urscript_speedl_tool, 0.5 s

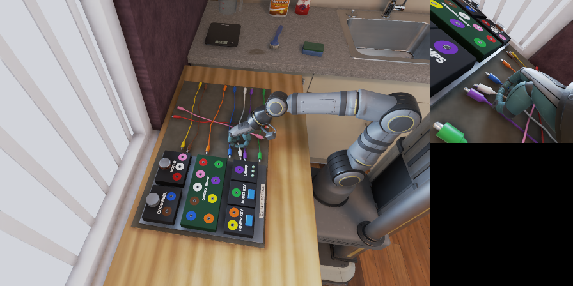R 74 714 530, -3 99 -17, -99 0 14, 0, tips 15 30 89, 17 37 89, 6 37 58. Base. Camera 1623, 0 79 61, 100 1 0

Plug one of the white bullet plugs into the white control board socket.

speedl(in_tool([0.005, 0.000, -0.031, 0.00, 0.00, 0.00]), a=5)
rq_move(255)
set_thumb([-0.003, -0.009, 0.008])
set_index([-0.002, 0.012, 0.009])
set_middle([0.000, 0.000, -0.006])
set_base([0.000, 0.000, 0.000])
